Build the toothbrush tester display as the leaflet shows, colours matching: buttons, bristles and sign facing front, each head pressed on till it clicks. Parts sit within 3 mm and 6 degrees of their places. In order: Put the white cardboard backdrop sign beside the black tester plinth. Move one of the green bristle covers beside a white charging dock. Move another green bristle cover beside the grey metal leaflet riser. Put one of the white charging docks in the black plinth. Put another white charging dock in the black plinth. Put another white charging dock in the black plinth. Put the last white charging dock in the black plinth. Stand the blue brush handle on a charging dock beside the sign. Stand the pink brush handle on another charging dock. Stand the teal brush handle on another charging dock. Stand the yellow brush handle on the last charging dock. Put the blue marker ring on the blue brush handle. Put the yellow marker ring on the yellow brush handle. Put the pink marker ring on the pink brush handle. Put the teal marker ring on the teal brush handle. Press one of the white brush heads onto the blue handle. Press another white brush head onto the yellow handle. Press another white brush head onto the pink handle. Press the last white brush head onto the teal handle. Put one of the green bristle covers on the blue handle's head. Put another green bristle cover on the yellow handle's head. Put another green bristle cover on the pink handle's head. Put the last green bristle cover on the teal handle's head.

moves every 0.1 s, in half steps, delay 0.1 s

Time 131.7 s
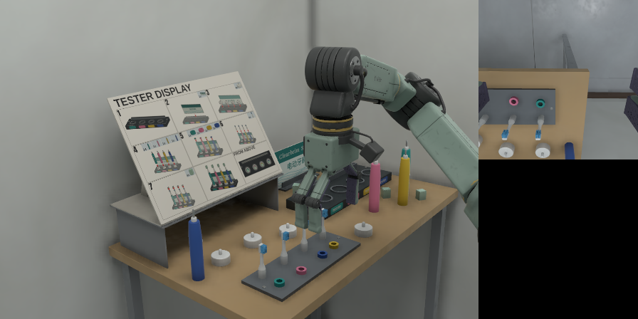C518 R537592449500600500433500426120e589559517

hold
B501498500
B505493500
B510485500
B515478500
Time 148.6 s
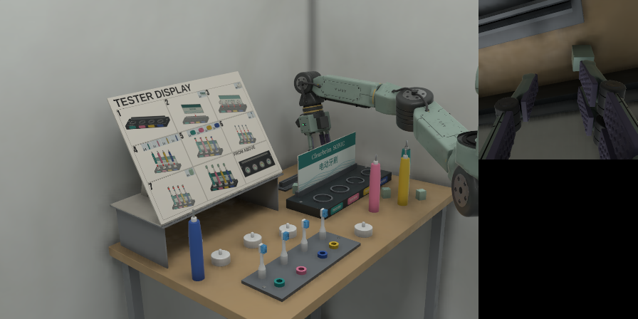C518 R560630636514597479583500555039e613580583

R510512509
hold
hold
R500500500
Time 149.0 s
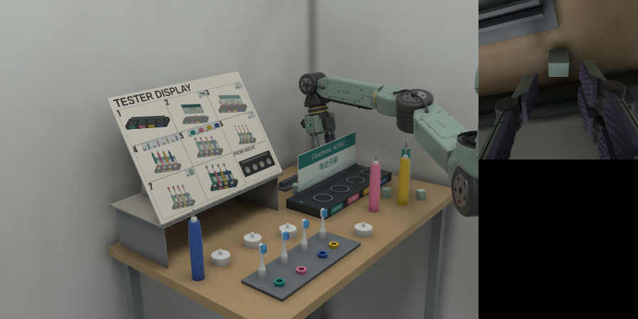C518 R564632639515597479582500557039e613581583

R500504500
R500524500
R500542500
R500546500
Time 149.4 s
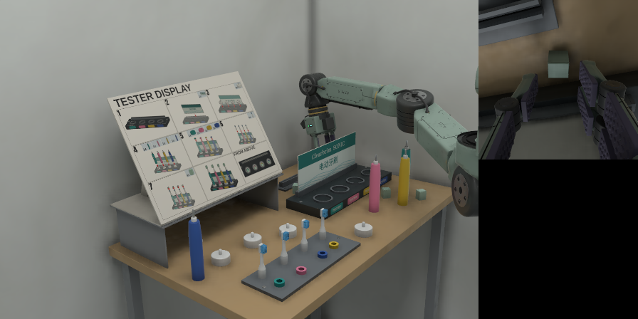C518 R564633639515597479582500557039e613581583

R500534500
R500516500
R500506500
hold
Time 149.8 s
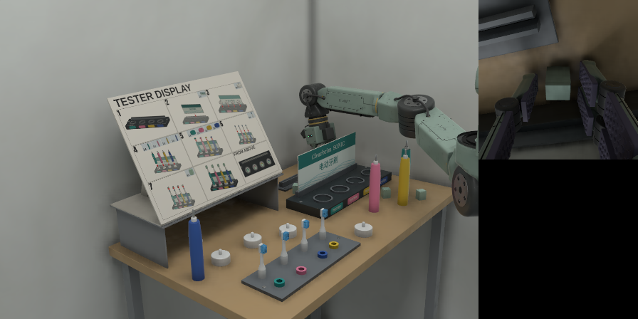C518 R564641639515597479582500557039e614585584

hold
R500500500500500500461
hold
hold
hold
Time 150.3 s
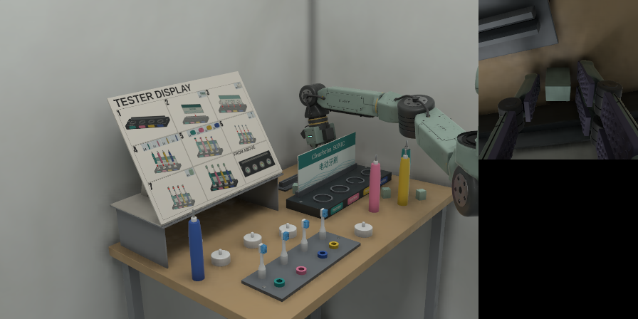C518 R564641639515597479582500557032e614585584

hold
hold
hold
hold
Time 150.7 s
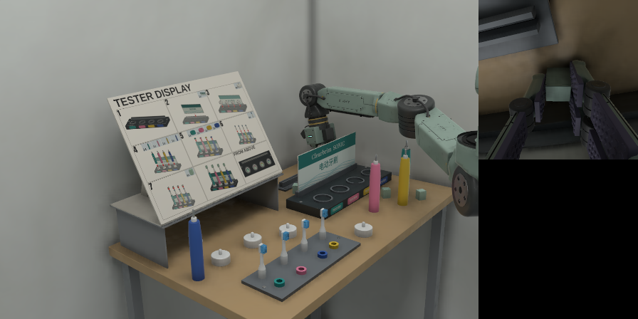C518 R564641639515597479582500557021e614585584

R500486500
R500462500
R500432500502500502500
R500408498
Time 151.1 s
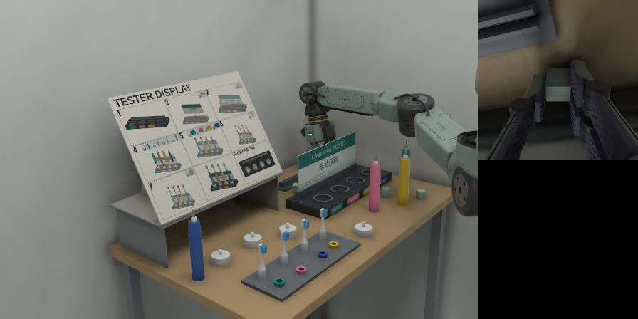C518 R564637639515597479582500557021e614583584

R500392500504500502500
R500392500506500502500
R500392498508500504500
R500392492510500504500
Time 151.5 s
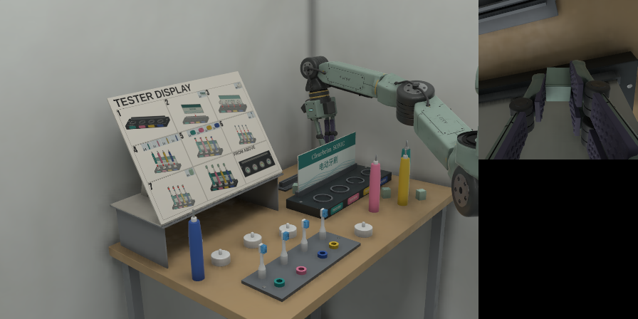C518 R564617639513597482582499557021e612574581

R503402472506498504500
R505428440500500500500
R508468416492500498500e570462489
R509504401488500497500
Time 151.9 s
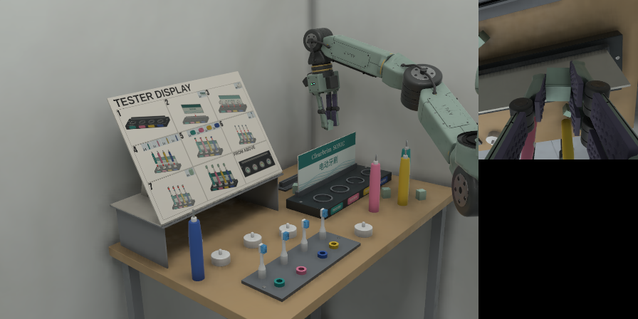C518 R564597633511598487582498557021e616563577

R511528395488500497500
R509540393490502496500
R509544395
R509546395496500498500
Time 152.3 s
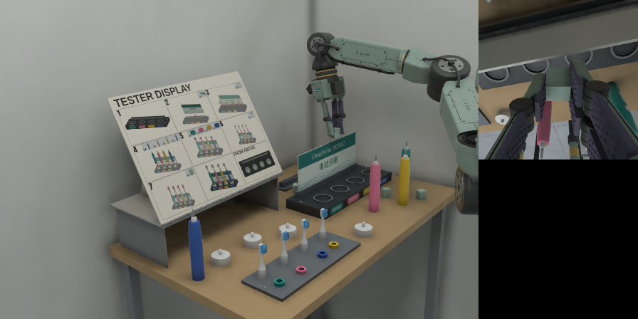C518 R566601612514597481582499557021e631559576

R509546397496500498500e554512495
R509544395e548524502
R509546397e544524502
R507546400
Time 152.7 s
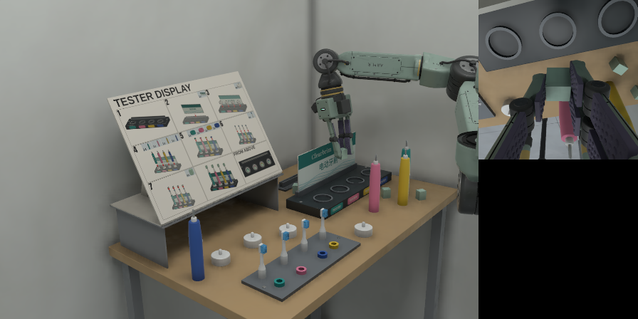C518 R567610591515597480582499557021e643561574

R507552402e530528505
R507558404e525546515
R508570416e519546515
R505580432
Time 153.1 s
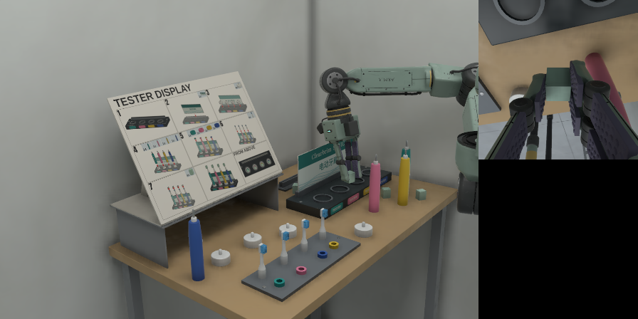C518 R569620571515597480582499557021e649566575

R504582450
R501570472
R501554488
R500538496
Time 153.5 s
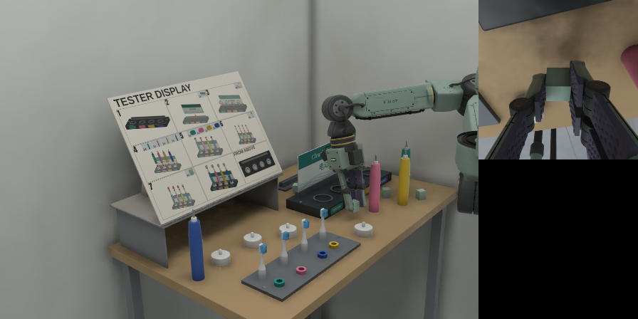C518 R569636561515597479582499557021e650572577

R500522498
hold
hold
hold
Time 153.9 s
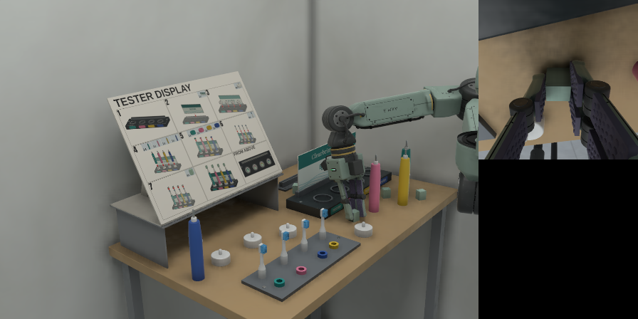C518 R570641560515597479582500557021e650574578

R500502500500498500513
hold
hold
hold
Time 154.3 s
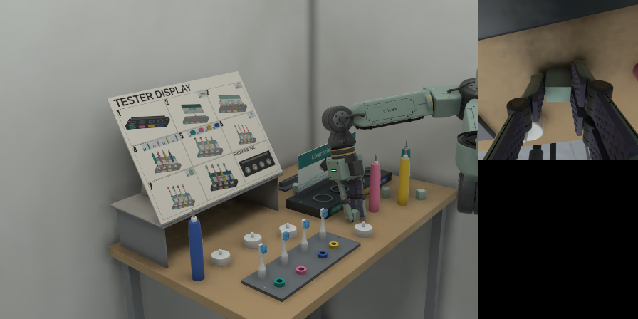C518 R569641560515597479582500557027e650574578

hold
hold
R500490500
R500472500
R500444500
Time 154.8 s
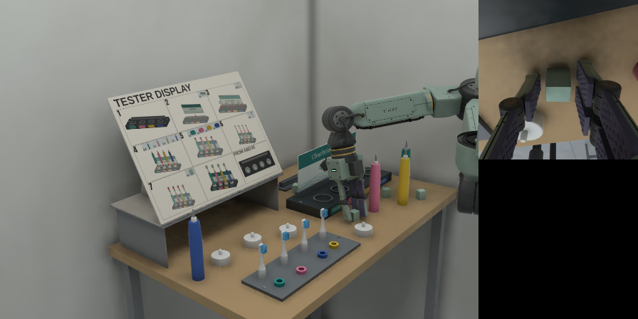C518 R570640560515597479582500558034e650574578

R500418500
R498400504500502500500
R494394508500506500500
R485400523498514498500
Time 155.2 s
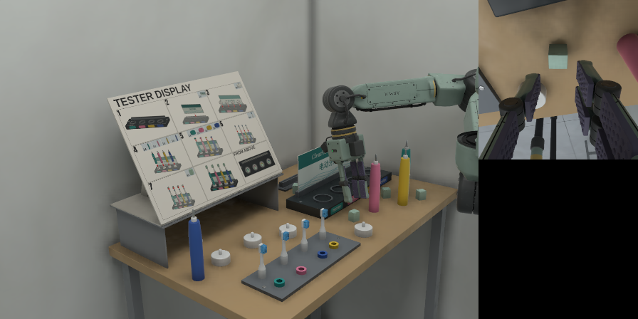C518 R569625560515597479582500557034e651567575

R474410543496524496500
R463430560494530496500
R457452568492536496500
R453472570494538496500
